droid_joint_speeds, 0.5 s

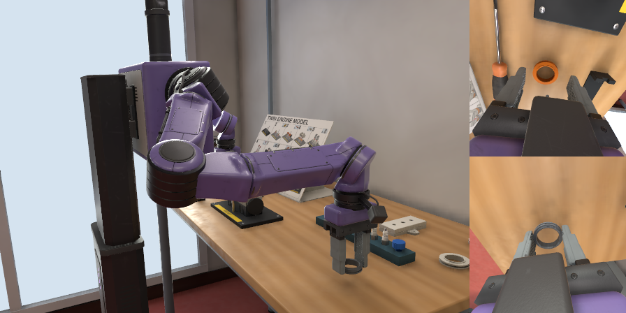R joints 124 133 49 122 -82 -109 -57, 263 -517 48, 0 0 -100, 100 -2 0, 47. L joints 94 60 60 138 -85 -84 13, 318 181 59, 0 0 -100, -100 2 0, 72. Torso joints 793. Base. Camera -248 -1070 416, 42 89 -19, 90 -44 -4

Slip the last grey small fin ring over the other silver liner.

[0.04, -0.64, -0.21, 0.41, 0.18, 0.06, 0.95, 0.61, 0.00, -0.01, 0.00, -0.01, 0.00, 0.00, 0.00, 0.23, 0.001, 0.000, 0.000, 0.000]
